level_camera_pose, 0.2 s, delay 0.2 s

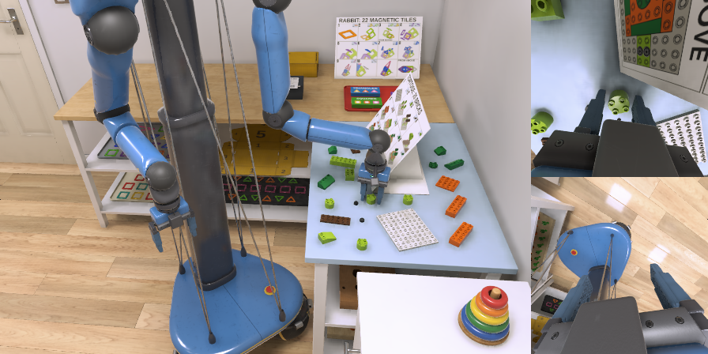R -299 893 907, 0 100 0, -83 0 -55, 94. L 309 978 1154, 0 100 0, 92 0 -38, 44. Base. Camera 1756, -3 60 80, 100 5 0
R425723477500600500417500445094 L577745539500600500592500462044 B500500500

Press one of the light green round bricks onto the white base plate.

L577744539500600499592499462000
